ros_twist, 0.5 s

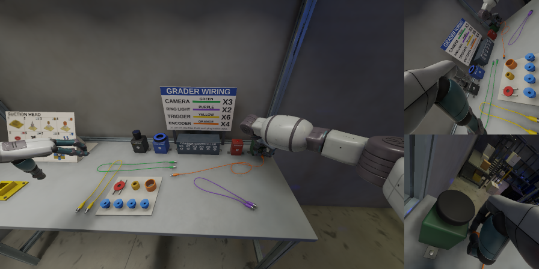R 790 -336 916, 0 1 -100, -17 -99 -1, 0, tips 21 43 132, 27 68 135, 9 56 78. L 516 537 1116, 38 6 -92, -66 71 -23, 119, tips 21 14 152, 30 -130 154, 6 -130 154. Base. Camera 185 3 1494, 82 3 -57, 4 -100 0

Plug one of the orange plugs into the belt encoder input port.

right_twist: {linear: {x: 0.012, y: -0.002, z: 0.001}, angular: {x: 0.00, y: -0.05, z: 0.06}}
right_gripper: {position: 0.000}
right_thumb: {thumb_x: 0.000, thumb_y: 0.000, thumb_z: 0.000}
right_index: {index_x: 0.000, index_y: 0.000, index_z: 0.000}
right_middle: {middle_x: 0.000, middle_y: 0.000, middle_z: 0.000}
left_twist: {linear: {x: 0.000, y: 0.000, z: 0.000}, angular: {x: 0.00, y: 0.00, z: 0.00}}
left_gripper: {position: 0.119}
left_thumb: {thumb_x: 0.000, thumb_y: 0.000, thumb_z: 0.000}
left_index: {index_x: 0.000, index_y: 0.000, index_z: 0.000}
left_middle: {middle_x: 0.000, middle_y: 0.000, middle_z: 0.000}
cmd_vel: {linear: {x: 0.000, y: 0.000}, angular: {z: 0.000}}
